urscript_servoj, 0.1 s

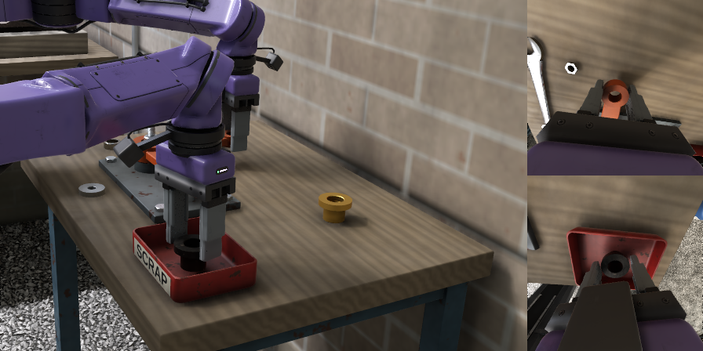R joints 128 86 51 123 -55 -107 50, 403 -363 41, 0 0 -100, 34 -94 0, 54. L joints 93 -1 85 47 -51 -108 -94, 607 -13 43, 0 1 -100, 7 -100 -1, 42. Torso joints 684. Base. Camera 103 -1148 450, 42 84 -35, 90 -43 5
servoj([2.2425, 1.5084, 0.8866, 2.1454, -0.9530, -1.8666, 0.8666]) # right
rq_move(108) # right
servoj([1.6169, -0.0155, 1.4867, 0.8170, -0.8837, -1.8793, -1.6442]) # left
rq_move(142) # left
set_torso([0.684])
set_base([0.000, 0.000, 0.0000])

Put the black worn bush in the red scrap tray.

servoj([2.2442, 1.5119, 0.8875, 2.1481, -0.9510, -1.8709, 0.8686]) # right
rq_move(62) # right
servoj([1.6194, -0.0073, 1.4893, 0.8301, -0.8827, -1.8745, -1.6397]) # left
rq_move(170) # left
set_base([0.000, 0.000, 0.0002])
